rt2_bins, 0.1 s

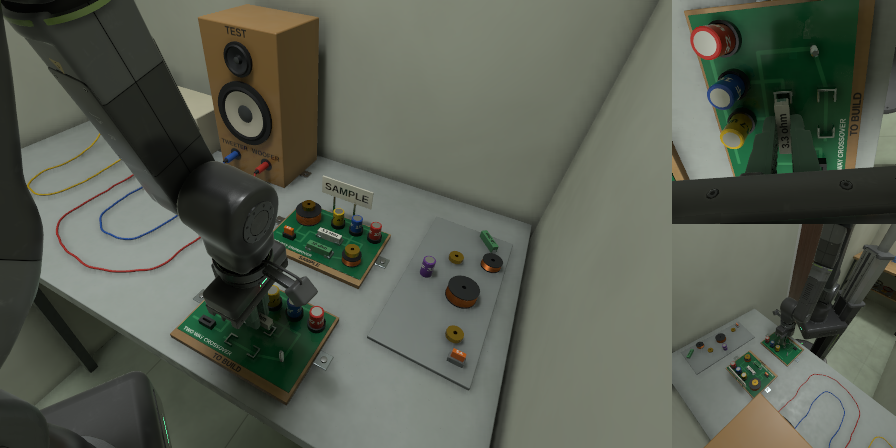R 321 150 845, 6 10 -99, -84 -53 -10, 11. Base. Camera 243 -175 1310, 40 64 -66, 87 -50 5

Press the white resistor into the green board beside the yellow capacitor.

0 128 128 126 128 128 128 254 128 128 128
